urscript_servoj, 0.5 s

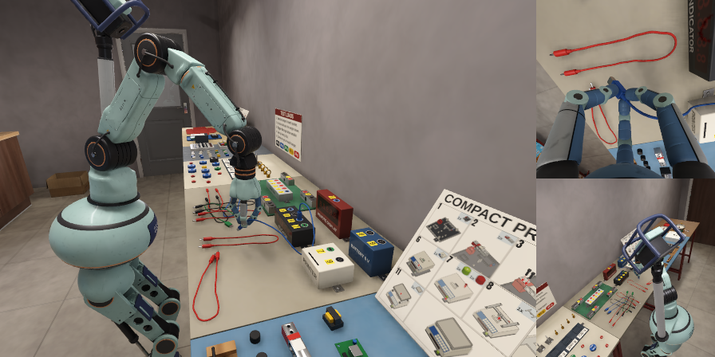R joints 37 28 103 8 46 5, 377 -287 98, -2 5 -100, 66 -75 -5, 10, tips 0 -20 147, 7 4 144, -10 4 144. Torso joints 287. Base. Camera 242 -1034 499, 25 91 -33, 96 -27 -1
servoj([0.6530, 0.4833, 1.8061, 0.1462, 0.8022, 0.0914])
rq_move(236)
set_thumb([0.000, -0.020, 0.147])
set_index([0.007, 0.004, 0.144])
set_middle([-0.010, 0.004, 0.144])
set_torso([0.287])
set_base([0.000, 0.000, 0.0000])

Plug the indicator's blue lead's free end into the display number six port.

servoj([0.6464, 0.3538, 1.7813, 0.3030, 0.7171, -0.1691])
rq_move(255)
set_thumb([0.000, -0.020, 0.146])
set_index([0.004, 0.003, 0.143])
set_middle([-0.007, 0.002, 0.143])
